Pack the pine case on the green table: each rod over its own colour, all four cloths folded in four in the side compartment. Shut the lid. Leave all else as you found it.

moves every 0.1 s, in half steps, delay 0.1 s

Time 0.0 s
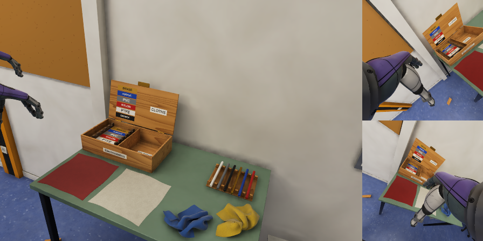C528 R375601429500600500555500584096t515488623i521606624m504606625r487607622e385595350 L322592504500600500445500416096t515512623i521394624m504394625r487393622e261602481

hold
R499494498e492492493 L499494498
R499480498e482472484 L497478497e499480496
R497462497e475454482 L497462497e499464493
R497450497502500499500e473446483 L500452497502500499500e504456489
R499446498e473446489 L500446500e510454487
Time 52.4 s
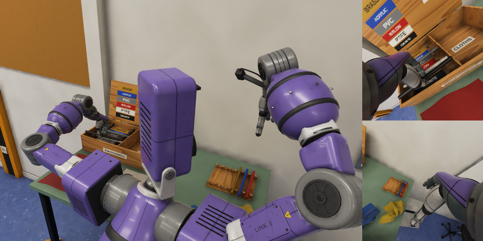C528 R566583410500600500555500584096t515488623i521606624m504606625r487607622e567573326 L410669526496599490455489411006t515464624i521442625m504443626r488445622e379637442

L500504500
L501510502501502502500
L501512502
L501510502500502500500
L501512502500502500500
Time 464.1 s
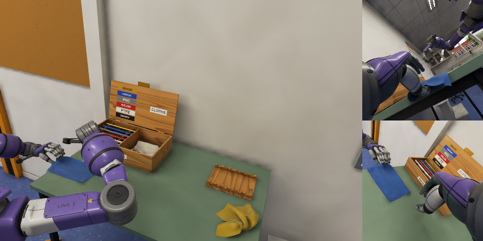C528 R423660465500600509493491599030t515524624i521569626m504569625r487570622e465631376 L362692499584540463463591516049t515484624i521420626m504420626r488421621e283656473

L498504501
L496504501t500496500i500506500m500505500r500505500
L496504501t500496500i500505500m500505500
L497504503t500499500i500502500m500501500r500505500
L498504501t500493499i500505499m500503499r500505500
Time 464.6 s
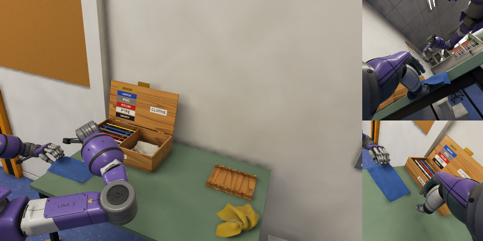C528 R423659465499600509493491599030t515524624i521569626m504569625r487570622e465631376 L361694500584540463463591516038t515480624i521427626m504426626r488428621e284657473

L498504501t500497500i500506500m500505500
L498504501t500496500r500503500
L498504501t500497500i500505500m500504500r500504500
L497504500t500496500i500504500m500505500
L497504500t500496500i500505500m500505500r500505500
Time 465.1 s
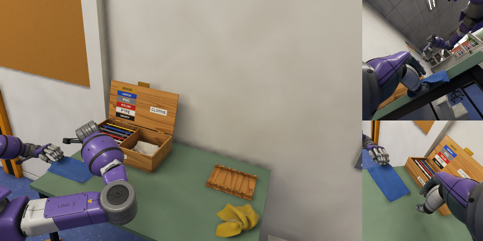C528 R423660465500600509493491599030t515524624i521569626m504569625r487570622e465631376 L361695500584540463463591516026t515474624i521434626m504432625r488434621e284658473

L498504501t500497500m500505500
L498504501t500496500m500504500
Lt500498500i500501500m500501500
Lt500496499i500504499m500501499r500506500
Lt499499500i501500500m500501500r499500500
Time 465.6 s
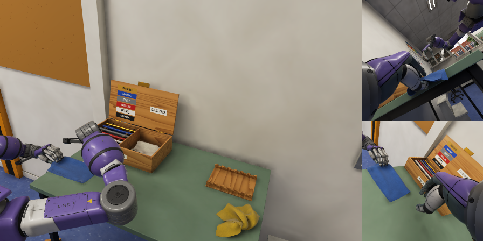C528 R423660465499600509493491599030t515524624i521569626m504569625r487570622e465631376 L360696500584540463463591516015t516469624i521439626m504439625r488439621e285658473

Lt500498500i500502500m500501500r500503500
Lt500494499i500503499m500502500r500503500
Lt500499500i500499500m500500501r500498500
Lt500501500i500499500m500501500r500499500
L498504501t500498501i500503501m500505500r500505500
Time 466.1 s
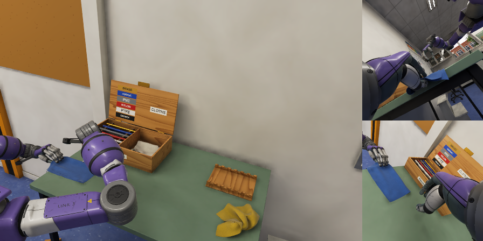C528 R423660465499600509493491599030t515524624i521569626m504569625r487570622e465631376 L360696500584540463463591516008t515464623i521442625m504440625r487443622e285658473

L497506503500502503500r500505500
L497506503i500506500m500505500r500505500
Lt500495500i500507499m500505500r500505500
Lt500495500i500506499m500505500r500505500
Lt499495500i500507499m500506500r500506500
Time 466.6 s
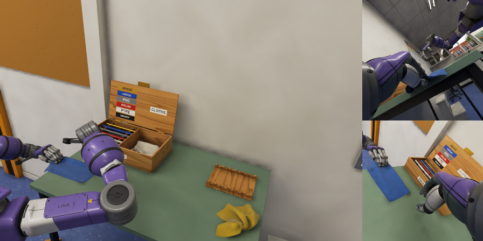C528 R423660465500600509493491599030t515524624i521569626m504569625r487570622e465631376 L360697500583541462462591517002t516463625i521446626m504446626r487447622e286659473

L500502500t500493499m500506499
Lt500494499i499504499m500503499
Lt500491497i499506498m500504497
Lt501486496i499509497m501506497
Lt501484495i499510497
L502502499t501485495
L502502499500500500500m500507497
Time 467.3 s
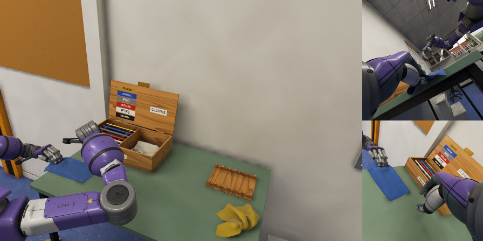C528 R422659465500600509493491599030t515524624i521569626m504569625r487570622e465631376 L360696500583541463462591517000t515461626i521447626m504447627r487453622e285659473

hold
R502500499 L502498499
R503498500497498500500 L503490497501498502500
R504496499 L506480498502496506500
R505494496 L503472497503496507500
R506494495497500500500 L505464496503494507500e467454501
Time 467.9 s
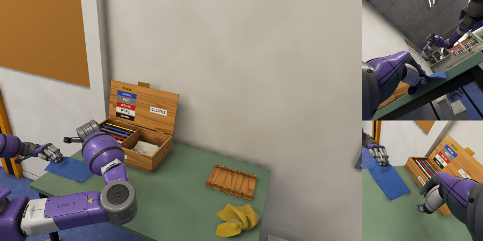C528 R423659465500600508492492599030t515524624i521569626m504569625r487570622e465631376 L360694500583544465460590517000t515461626i521448626m503448627r487453622e283656473

R509494495 L511458494503490510500
R512492493 L518450491504488512500
R514490489497500500500 L523446484504484515500
R514490489 L527444483504482515500
R514490489497502500500 L529442482503482516500
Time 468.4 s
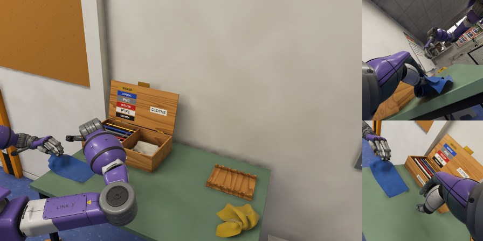C528 R426657462500600505492495600030t515524624i521569626m504569625r487570622e466631374 L365682498581554476448584515000t515461626i521448626m503448627r487453622e272643472

R515490490 L529442482503482516500
R514490489 L527442483504480515500e473450486
R514488489498502501500 L527442486504478515500
R514490489497502500500 L524446486503478516500
R511492491 L522448485501478514500
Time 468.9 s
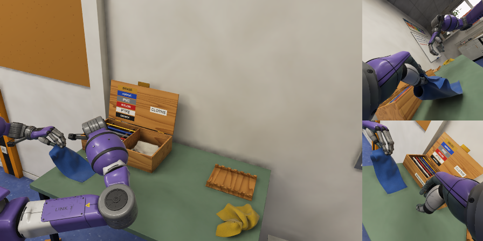C528 R430654459499600504494496600030t515524624i521569626m504569625r487570622e466630371 L372667494575566492434575506000t515461626i521447626m503448627r487453622e263629467

R509492492 L517450486499476511500
R509492492 L514454489499474511500
R507494492 L512458490500474510500
R505494493497502500500 L510458490499474508500
R505494493 L510460490498474507500
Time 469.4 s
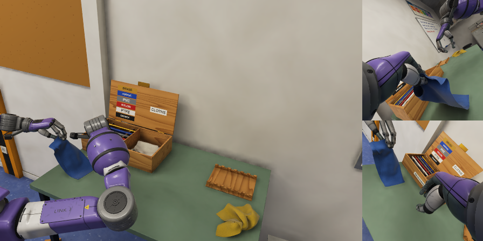C528 R432652457500600503494497600030t515524624i521569626m504569625r487570622e466629369 L376655491567574508427568490000t515461625i521447626m503448627r487453622e259621463

R505494493 L508462491498474507500
R506494495 L508464491499474508500
R506494495 L510460490499474508500
R505496493 L508462491496476508500e511482501
R505496493 L505464493495474509500e515482503
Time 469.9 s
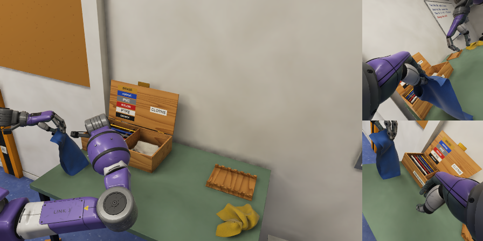C528 R434651456500600502495498600030t515524624i521569626m504569625r487570622e466629368 L378644489558579522427562470000t515461625i521447626m503448627r487453622e258615462

R503494495498502501500 L505468496496474511500e519480505
R505494496 L503470497495476509500e522480505
R503496497 L502472499493478511500e523482507
R502496496 L498474501490476510500e525480506
R502498496499500498500 L497476500489476512500e526482507
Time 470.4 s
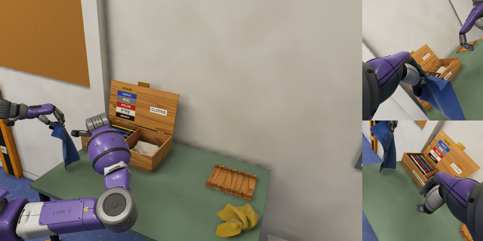C528 R435649454499600501496499600030t515524624i521569626m504569625r487570622e466629367 L378636488545585528431553451000t516461625i521448626m503448627r487453622e263610463

R502496499 L497476500489478512500e528486509
R500496500 L497478503489478512500e530486509
R500498497500502500500 L497480505489478512500e530488509
R502498496 L494480505489480512500e532490508
R502496499 L494480505487480513500e533492509
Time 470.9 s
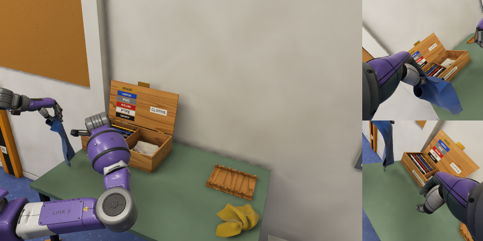C528 R435649454500600501497499600030t515524624i521569626m504569625r487570622e466628366 L377631489529592526438539432000t516461625i521448626m503449626r487453622e271606465

R500496500498500501500 L495480504487478513500e536490510
R502496499 L495480504489478512500e536492510
L494480505488478510500e538494508
R500498497 L494482505488480510500e537488504
R500498497499502498500 L494480505489478512500e538486503
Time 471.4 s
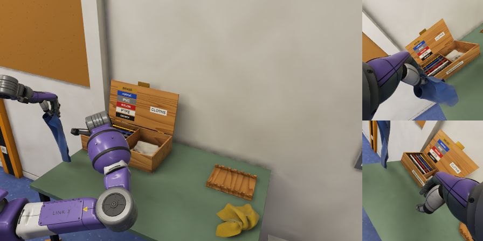C528 R435648453500600500497500600030t515524624i521569626m504569625r487570622e466628366 L374626490515597519450524417000t516461625i521448626m503449626r487453622e280604468

R500496497 L495482504490482510500e535488502
L497488503492486509500e528494503
L498492504494492505500e520498502
hold
L500500500
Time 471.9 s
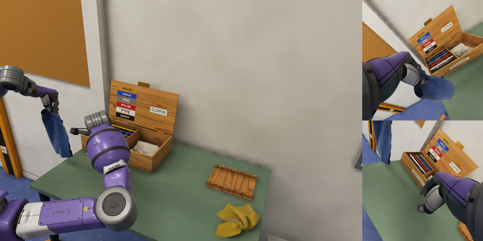C528 R435647453500600500498500600030t515524624i521569626m504569625r487570622e466628367 L373622491506599512460514409000t516461625i521448626m503449626r487453622e288602468

hold
hold
hold
hold
hold
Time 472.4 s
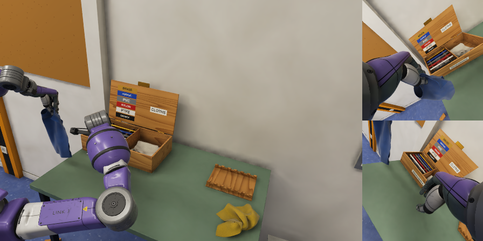C528 R435647453500600500498500600030t515524624i521569626m504569625r487570622e466628367 L373622491506599512460514409000t516461625i521448626m503449626r487453622e288602468

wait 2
B500499500
B501497500
B503493500
B504489499
B505485499
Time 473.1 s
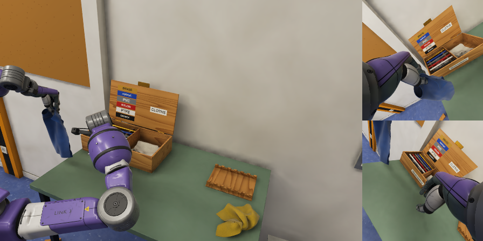C528 R437647453500600500498500600030t515524624i521569626m504569625r487570622e468628367 L375622491506599512460514410000t516461625i521448626m503449626r487453622e290602468

B507482499
B508479499
B509475499
B510472499
B512469499
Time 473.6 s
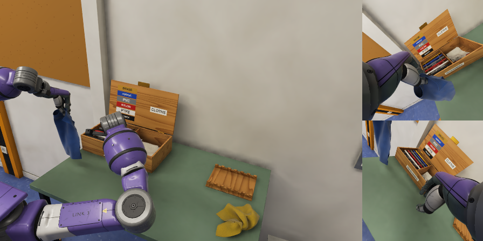C528 R449647452500600500498500600030t515524624i521569626m504569625r487570622e479628365 L387622490506599512459514410000t516461625i521448626m503449626r487453622e301602468

B513468499
B513466498
B513464498
B513463498
B514462499
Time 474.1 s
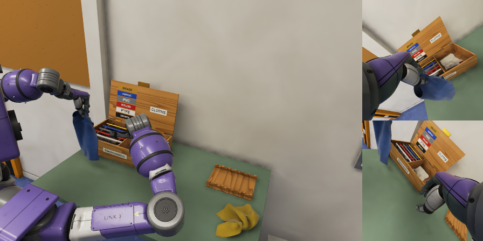C528 R470647450500600500499500600030t515524624i521569626m504569625r487570622e498628364 L408622489506599512459514410000t516461625i521448626m503449626r487453622e321602467

B515461499
B515461498
B514461498
B514462498
B514463498
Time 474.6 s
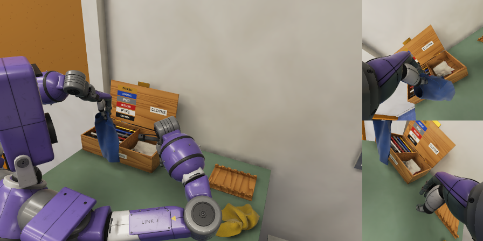C528 R493647448500600500499500600030t515524624i521569626m504569625r487570622e520628362 L431622487506599512458514410000t516461625i521448626m503449626r487453622e344602466

B513465498
B513466499
B512468499
B511471499
B510474499
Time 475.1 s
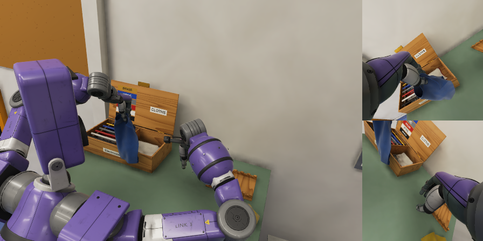C528 R513647446500600500500500600030t515524624i521569626m504569625r487570622e540628360 L452622486506599512458514410000t516461625i521448626m503449626r487453622e364602465

B508477499
B507480499
B506483499
B505487499
B504491500
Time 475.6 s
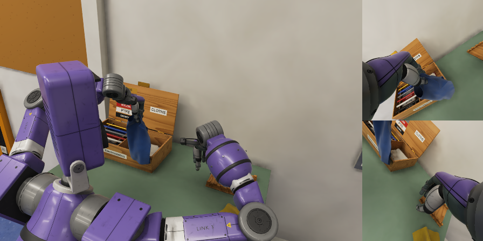C528 R525647445500600500500500600030t515524624i521569626m504569625r487570622e553628358 L464622485506599512457514411000t516461625i521448626m503449626r487453622e377602465

B502495500
hold
hold
hold
hold
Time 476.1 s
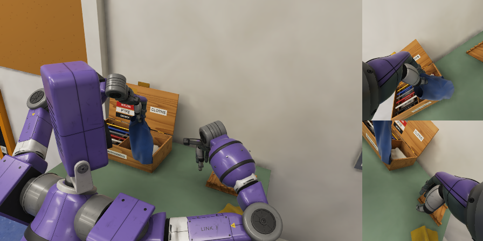C528 R527647445500600500500500600030t515524624i521569626m504569625r487570622e556628358 L465622485506599512457514411000t516461625i521448626m503449626r487453622e380602464

hold
hold
hold
hold
hold
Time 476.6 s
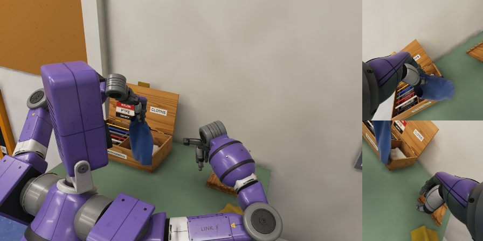C528 R527647445500600500500500600030t515524624i521569626m504569625r487570622e556628358 L466622485506599512457514411000t516461625i521448626m503449626r487453622e380602464

hold
hold
hold
L497492505
L492482509498498501500
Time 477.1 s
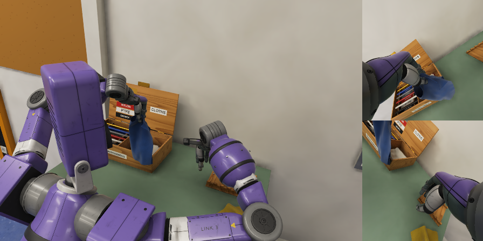C528 R527647445500600500500500600030t515524624i521569626m504569625r487570622e556628358 L466622485506599512457514411000t516461625i521448626m503449626r487453622e380602464

L487472516
L485464523497498503500
L484464528497496503500
L488470533497496503500
L494480541
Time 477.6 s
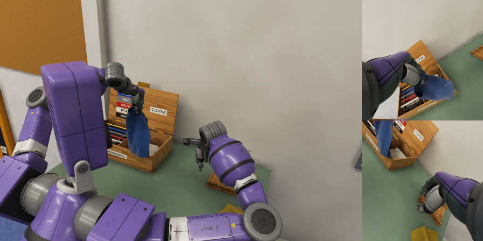C528 R527647445500600500500500600030t515524624i521569626m504569625r487570622e556628358 L462614490504599510459511409000t516461625i521448626m503449626r487453622e380600463

L499488547497500500500
L502496547497500500500
L503500549498500501500
L505506547498500501500
L506510546498500501500e518502503
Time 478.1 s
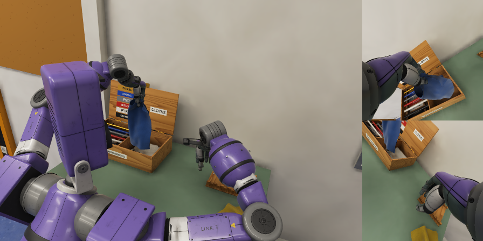C528 R527647445500600500500500600030t515524624i521569626m504569625r487570622e556628358 L462612503503600507460508409000t516461625i521447626m503449626r487453622e384601464

L507518541498500501500e513504503
L506528536
L507536531500500500500
L507538525498498501500
L507532518
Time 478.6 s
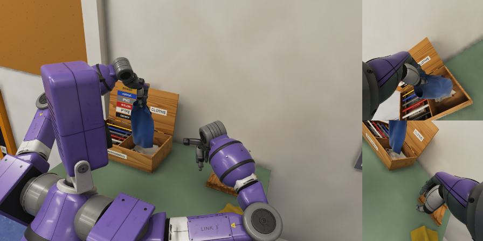C528 R527647445500600500500500600030t515524624i521569626m504569625r487570622e556628358 L464619513502600505460506409000t516461625i521447626m503449626r487453622e387604466

L504524512500500500500
L501514507
hold
hold
hold
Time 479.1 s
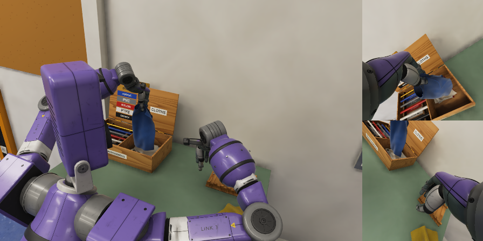C528 R527647445500600500500500600030t515524624i521569626m504569625r487570622e556628358 L464623515502600505460505409000t516461625i521447626m503449626r487453622e388606467

hold
hold
hold
hold
hold
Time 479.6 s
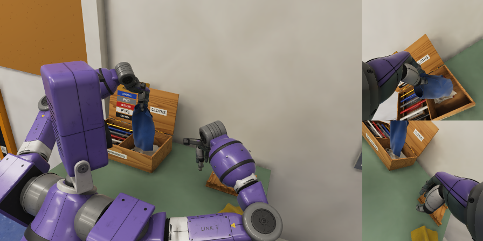C528 R527647445500600500500500600030t515524624i521569626m504569625r487570622e556628358 L464623515502600505460505409000t516461625i521447626m503449626r487453622e388606467

hold
hold
L500506500
L499514498
L497524500
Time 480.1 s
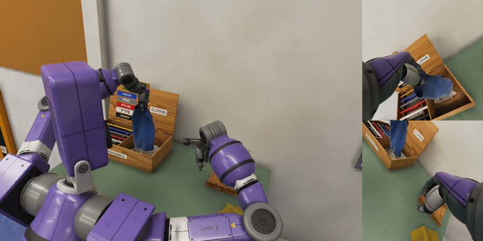C528 R527647445500600500500500600030t515524624i521569626m504569625r487570622e556628358 L464624515502600505460506409000t516461625i521447626m503449626r487453622e388607467

L497530500
L500532503
L502530509
L504526515502500499500
L508524519503500497500
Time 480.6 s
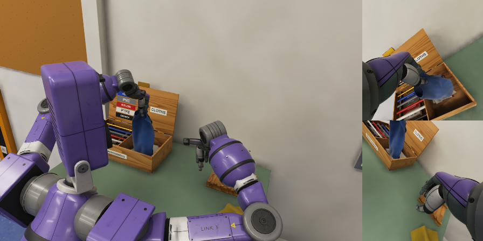C528 R527647445500600500500500600030t515524624i521569626m504569625r487570622e556628358 L464632516502600505460506409000t516461625i521447626m503449626r487453622e386610468

L509520521505500496500
L510520522506500498500e504506502
L510520522504500499500
L510518522504500499500
L509520524503500497500
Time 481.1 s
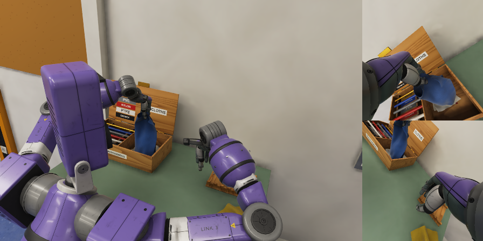C528 R527647445500600500500500600030t515524624i521569626m504569625r487570622e556628358 L467637522504600509460510409000t516461625i521447626m503449626r487453622e387613469

L510520522505500496500
L510522522
L510522522504500499500
L509522521504500499500
L509524521506500498500
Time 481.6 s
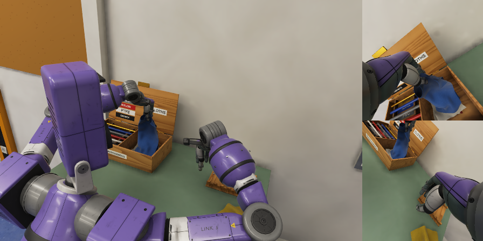C528 R527647445500600500500500600030t515524624i521569626m504569625r487570622e556628358 L470643528506599513460514409000t516461625i521447626m503449626r487453622e389617471

L509522521
L509522521503500497500
L508522519503500497500
L508524519504500499500
L508524519506500498500
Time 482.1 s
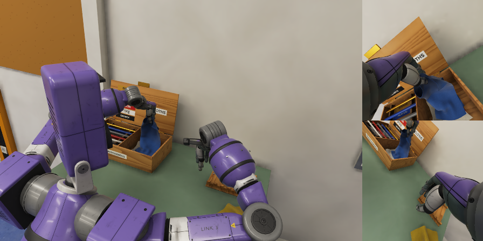C528 R527647445500600500500500600030t515524624i521569626m504569625r487570622e556628358 L472649534507598516460517410000t516461625i521448626m503449626r487453622e392621471

L509526518
L508524517503500497500e506508501
L507526515506500498500
L507526515
L507528515503500497500
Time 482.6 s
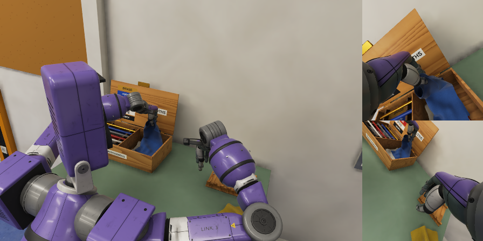C528 R527647445500600500500500600030t515524624i521569626m504569625r487570622e556628358 L474656539509598520461522411000t516461625i521448626m503449626r487453622e394624472

L506522513503500497500
L503516510
L501508504503500500500
hold
L500500500
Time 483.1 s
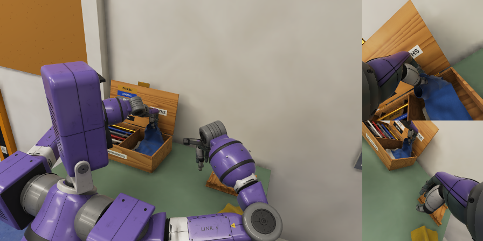C528 R527647445500600500500500600030t515524624i521569626m504569625r487570622e556628358 L475660541510597522461524411000t516461625i521448626m503449626r487453622e395627472

hold
hold
L500506500
L497512500502500499500
L497520500503500497500
L496524498503500497500
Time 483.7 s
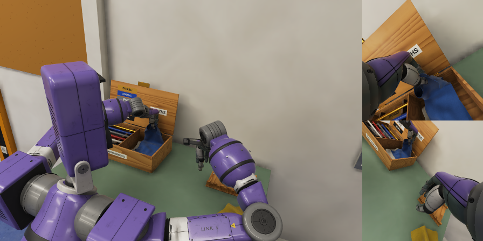C528 R527647445500600500500500600030t515524624i521569626m504569625r487570622e556628358 L475661541510597523461525411000t516461625i521448626m503449626r487453622e394628473

L496526495503500497500
L494524489506500498500
L493522485506500498500
L492520481504500499500
L491518482504500499500e476504499
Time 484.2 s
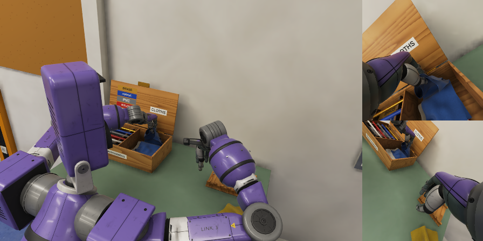C528 R527647445500600500500500600030t515524624i521569626m504569625r487570622e556628358 L474668539512596527462529413000t516461625i521448626m503449626r487453622e390632473

L493520482503500497500e482504499
L492520483503500497500
L493522482503500497500
L492520483504500499500
L492520483504500499500
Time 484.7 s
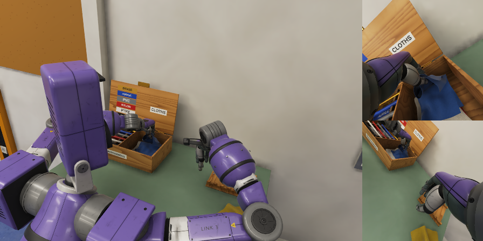C528 R527647445500600500500500600030t515524624i521569626m504569625r487570622e556628358 L472673535514594531462534414000t516461625i521448626m503449626r487453622e384634473

L493522482503500497500
L493522482
L495520484502500499500
L493522485503500500500
L492522486503500500500
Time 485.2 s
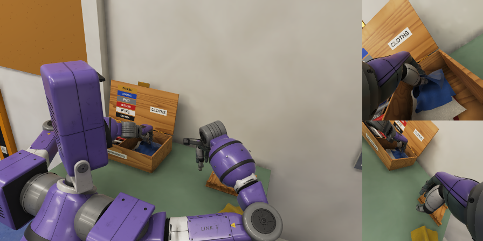C528 R527647445500600500500500600030t515524624i521569626m504569625r487570622e556628358 L470678530515593533463537415000t516461625i521448626m503449626r487453622e380638473

L493522485502500499500
L496518488502500499500e492504499
L497512493
L497504497
hold
